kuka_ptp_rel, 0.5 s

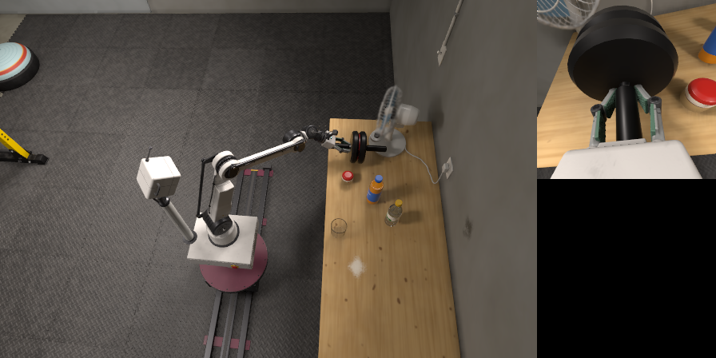R joints 49 20 109 -47 50 59, 459 -696 621, 1 -86 -52, -100 -1 0, 32. Torso joints 20. Base. Camera -775 -568 2349, 50 14 -86, 13 -99 -9

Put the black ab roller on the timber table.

PTP_REL {A1 0.01, A2 0.60, A3 1.32, A4 0.04, A5 0.03, A6 -0.05}
GRIP(0.0)
